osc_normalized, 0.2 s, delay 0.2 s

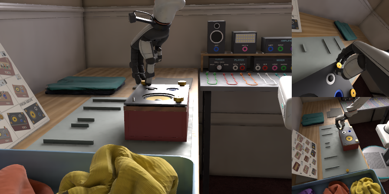R 606 -112 137, -2 0 -100, 69 -72 -1, 25, tips 21 43 176, 34 90 178, 9 89 177, -14 59 83, -31 57 76. Base. Camera 257 999 347, 29 -93 -23, -96 -29 -2

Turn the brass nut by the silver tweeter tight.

[-0.001, 0.000, 0.002, 0.004, -0.004, 0.011, 0.65, 0.000, -0.007, 0.003, 0.000, 0.000, 0.000, 0.000, 0.006, 0.007, 0.000, -0.005, 0.019, 0.004, -0.002, 0.023, 0.000, 0.000, 0.000]
